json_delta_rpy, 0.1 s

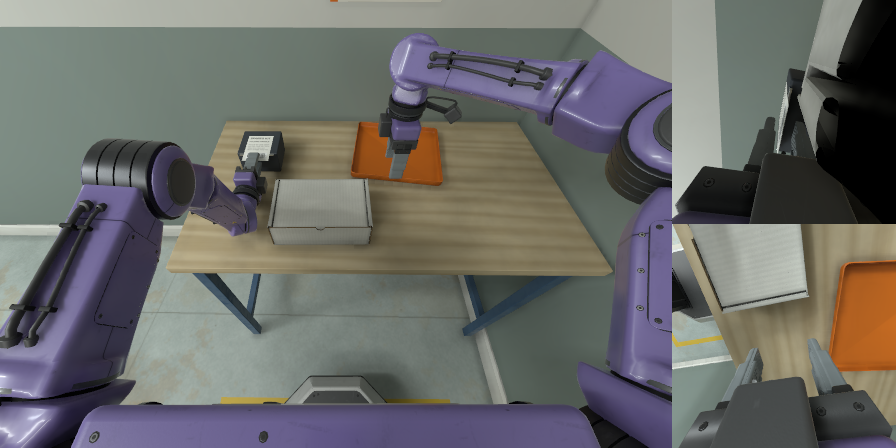R 593 -134 184, -1 0 -100, 100 0 -1, 60. L 725 234 74, 100 0 0, 0 0 -100, 24. Base. Head 0 54. Camera 123 0 601, 58 0 -81, 0 -100 0

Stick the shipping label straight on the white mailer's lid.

{"right": {"grip": 0.58}, "left": {"grip": 0.20}}
